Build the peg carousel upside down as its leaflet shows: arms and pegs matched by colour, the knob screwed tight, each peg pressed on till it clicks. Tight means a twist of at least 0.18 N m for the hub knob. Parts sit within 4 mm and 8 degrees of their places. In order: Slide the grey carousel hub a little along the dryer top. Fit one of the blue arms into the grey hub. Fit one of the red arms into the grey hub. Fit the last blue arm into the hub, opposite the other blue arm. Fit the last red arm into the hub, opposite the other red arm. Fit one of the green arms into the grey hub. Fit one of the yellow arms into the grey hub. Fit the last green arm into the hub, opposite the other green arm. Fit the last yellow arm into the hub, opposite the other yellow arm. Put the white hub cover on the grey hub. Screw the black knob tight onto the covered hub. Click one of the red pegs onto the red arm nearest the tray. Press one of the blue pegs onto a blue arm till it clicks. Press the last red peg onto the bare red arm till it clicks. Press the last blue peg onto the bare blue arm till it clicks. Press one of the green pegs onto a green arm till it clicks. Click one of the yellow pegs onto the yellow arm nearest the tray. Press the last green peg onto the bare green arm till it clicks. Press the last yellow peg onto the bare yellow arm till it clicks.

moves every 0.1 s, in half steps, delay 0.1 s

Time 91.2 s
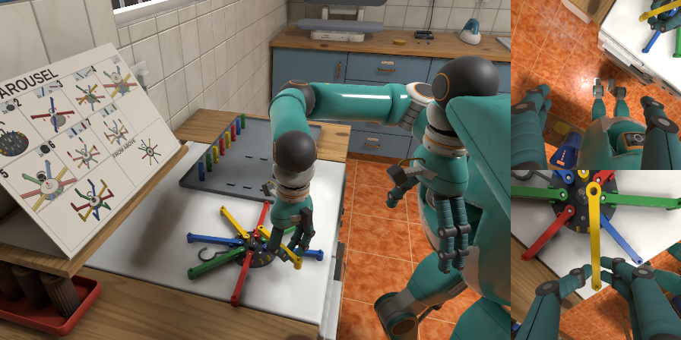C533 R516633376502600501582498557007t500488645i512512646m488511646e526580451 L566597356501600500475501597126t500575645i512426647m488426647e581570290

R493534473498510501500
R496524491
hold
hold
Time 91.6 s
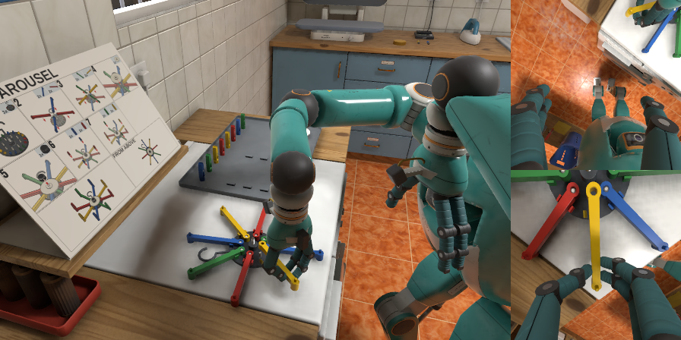C533 R515638371501600500586499551007t500488645i512512646m488511646e527583444 L566597356501600500475501597126t500575645i512426647m488426647e581570290

hold
hold
R496508499501498496500
R494514498502496492500
R496516499
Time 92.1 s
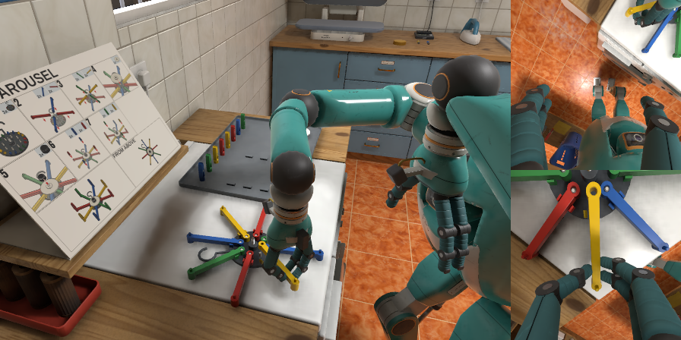C533 R515639371502600500586498552007t500488645i512512646m488511646e527583443 L566597356501600500475501597126t500575645i512426647m488426647e581570290

R498514499
R500514500501500498500
R500514500
R500512500t500513494
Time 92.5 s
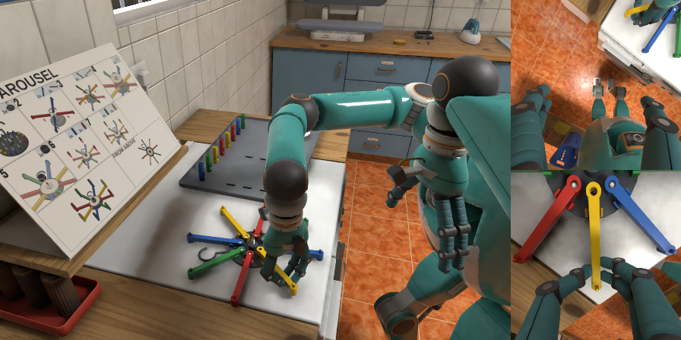C533 R514642371505600501585495553007t500488645i512512646m488511646e527585442 L566597356501600500475501597126t500575645i512426647m488426647e581570290

R500510500
hold
hold
hold
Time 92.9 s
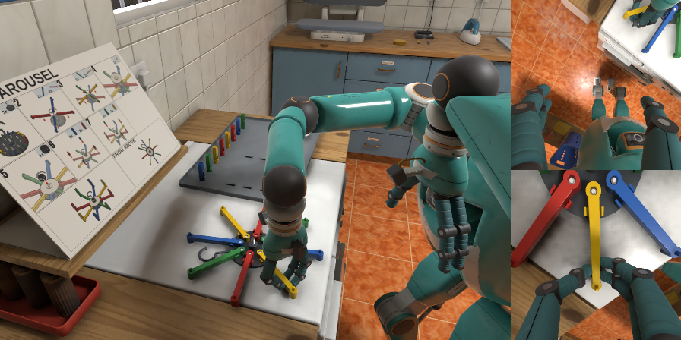C533 R514644371505600501585495553007t500488645i512512646m488511646e527587442 L566597356501600500475501597126t500575645i512426647m488426647e581570290

Rt500507498i500494498m500494498
R500498500t500500499i500499500m500499500
Rt500499500i500502500m500502500
R501492502t500498500i500503500m500503500
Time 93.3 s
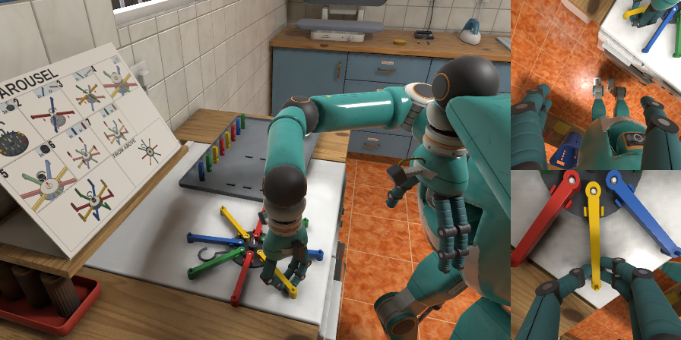C533 R514644371505600501585495553008t500487645i512512646m488512647e527586442 L566597356501600500475501597126t500575645i512426647m488426647e581570290

R502470513t500497500i500504500m500504500
R504448530500496500500t500492500i500508500m500509500
R510456567501490502500t500484500i500515500m500516500e492468566
R515476602499484502500t500477500i500522500m500522500e490478601
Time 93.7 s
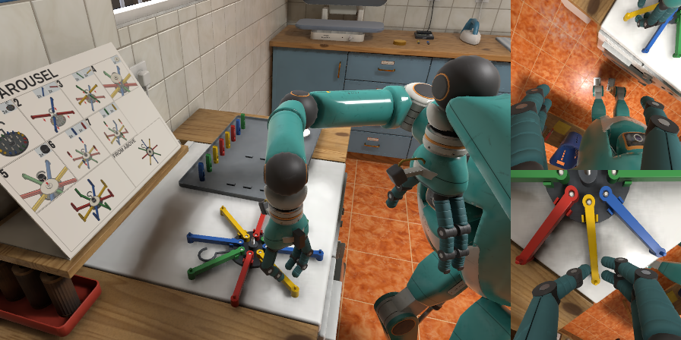C533 R515638374505600501584495554017t500483645i512517646m488516647e527583446 L566597356501600500475500597126t500575645i512426647m488426647e581570290

R518492619500478500500t500473500i500527500m500526500
R518498626501476498500t500472500i500528500m500528500
R518500626501474498500t500478500i500524500m500524500
R518500626502472501500m500515499
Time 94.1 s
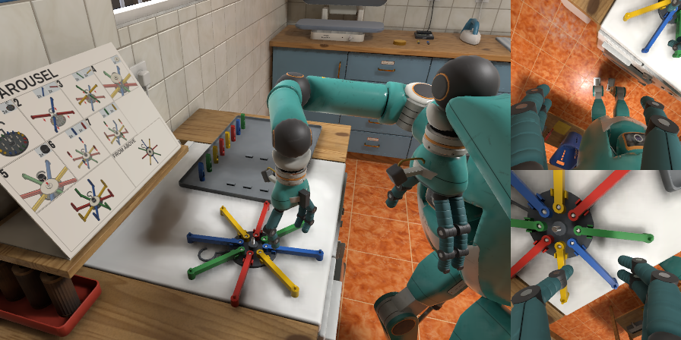C533 R519634398504600501575496566073t500454646i512544647m488544647e526580471 L566597356501600500475500597126t500575645i512426647m488426647e582570290

R520502626502470501500
R520500626500470500500t500497500
R520500626501470498500e564482620
R518500626502468499500
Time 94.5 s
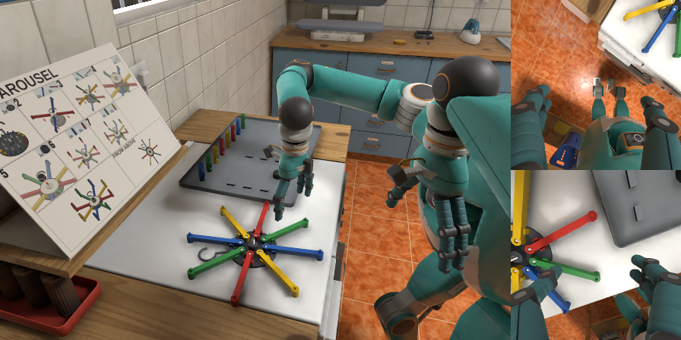C533 R524634426502600501559498581101t500441646i512559647m488558647e534579498 L566597356501600500475500597126t500575645i512426647m488426647e582570290

R520502626502466499500
R519500624500468500500
R521500624500468500500
R520500626501466498500
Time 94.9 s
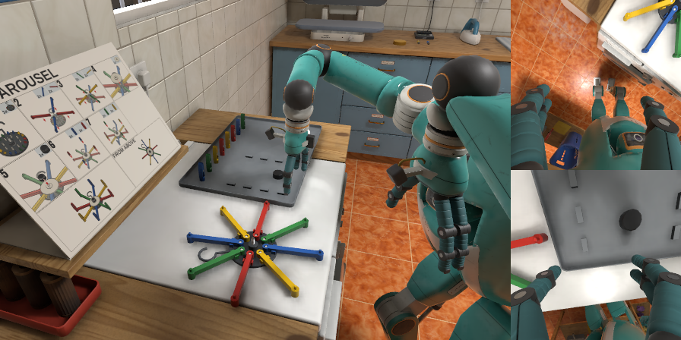C533 R528634454501600502538498593102t500440646i512559647m488559647e554574522 L566597356501600500475500597126t500575645i512426647m488426647e582570290

R519500624501466498500
R521500624500468500500
R521498624500468500500e621464526
R521498624501468498500e608476516
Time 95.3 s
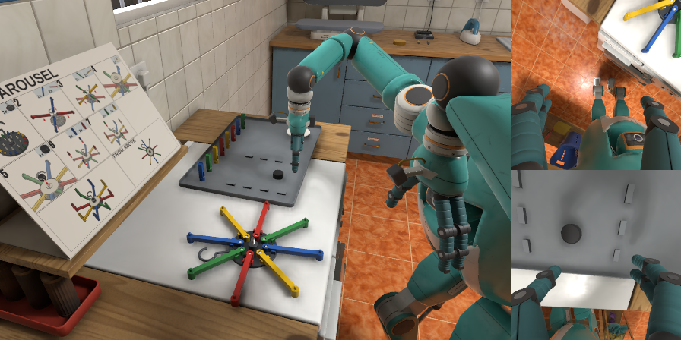C533 R533634482500600501514499599102t500440646i512559647m488559647e582565535 L566597356501600500475500597126t500575645i512426647m488426647e582570290

R519500624500470500500
R519500624500472500500
R519500622499472498500
R519500622499474498500e555496497
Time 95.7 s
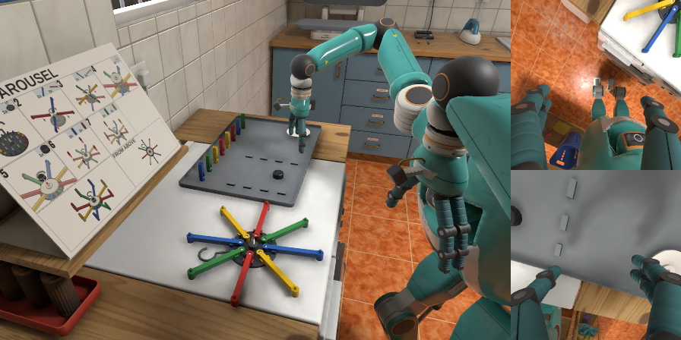C533 R537634509500600501491499600102t500440646i512559647m488559647e604560536 L566597356501600500475500597126t500575645i512426647m488426647e582570290

R516502611500480500500e540504499
R514504596500484500500e527504499
R511510570502488501500e513502499
R506518545502492501500e504502501
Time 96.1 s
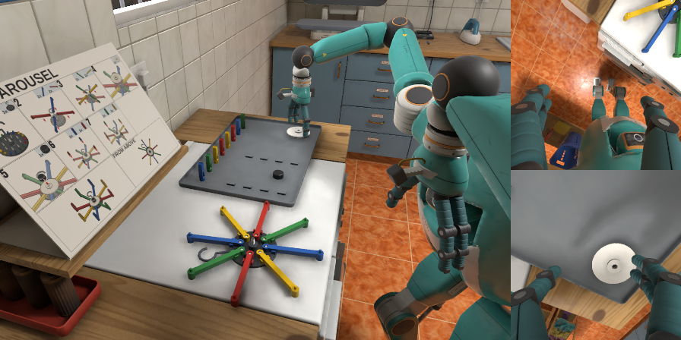C533 R541634534500600499476501597102t500440646i512559647m488559646e614560536 L566597356501600500475500597126t500575645i512426647m488426647e581570290

R502514521
hold
hold
hold
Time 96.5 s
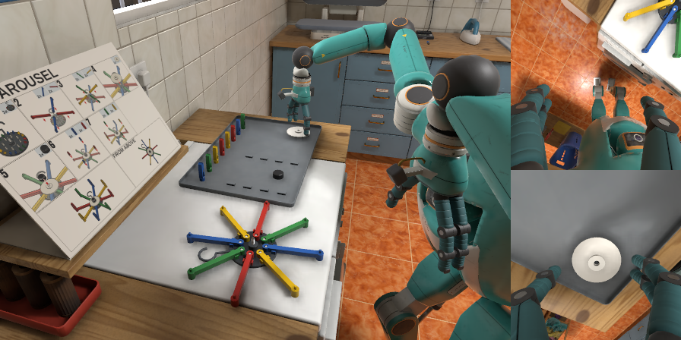C533 R542637540500600500472500596102t500440646i512559647m488559646e614560536 L566597356501600500475501597126t500575645i512426647m488426647e581570290

hold
R500514500t500506500i500497500m500495500
R498526501t500514500i500489500m500488500
R498526501m500488500
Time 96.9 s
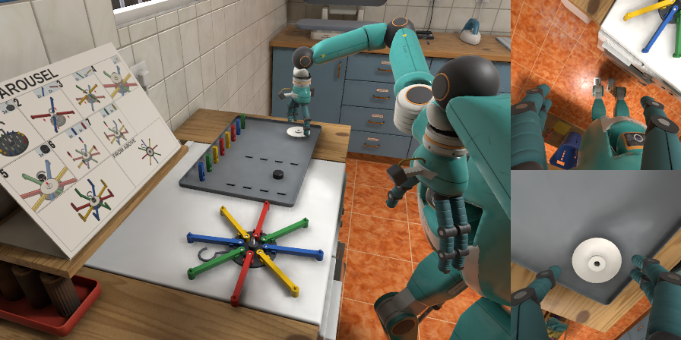C533 R542638540500600500472500596101t500441646i512559647m488558646e614560536 L566597356501600500475501597126t500575645i512426647m488426647e581570290

R499518502t500508500i500489500m500489500
R500512500t500503500i500496500m500495500
R501508498t500494500i500496500m500499500
R501506498t500497500m500496500
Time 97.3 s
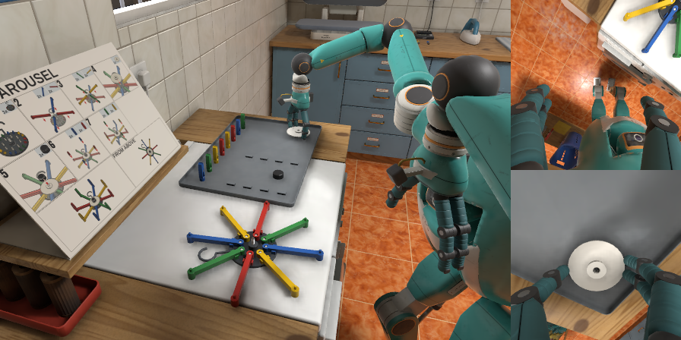C533 R542642540500600500472499596078t500452646i512547647m488547646e612560536 L566597356501600500475501597126t500575645i512426647m488426647e581570290

Rt500510500i500489500m500488500
Rt500523498i500482498m500479498
Rt500524498i500480498m500478498
Rt500525497i500478497m500476497
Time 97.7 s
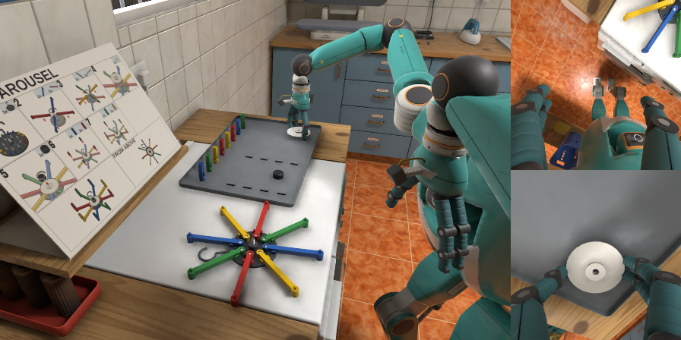C533 R542643540500600501472499596075t500452646i512544647m488544646e612560536 L566597356501600500475501597126t500575645i512426647m488426647e581570290

Rt500522497i500481497m500479497
Rt500519498i500484498m500481498
Rt500516499i500486499m500483499
Rt500515499i500488499m500485499
R499496496t500513499i500489499m500487499
R495476482t500512499
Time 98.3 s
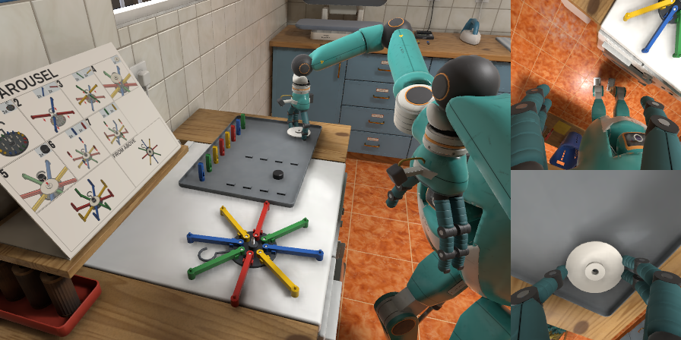C533 R542643540500600500472500596075t500451646i512543647m488544647e612560536 L566597356501600500475501597126t500575645i512426647m488426647e581570290

R489460459500496500500i500490499m500488499
R479468428500492500500t500512500i500491499m500489499e485504502
R472486401500490500500t500511500i500492499e465508505
R468494387500486500500t500510500m500490499e448508506
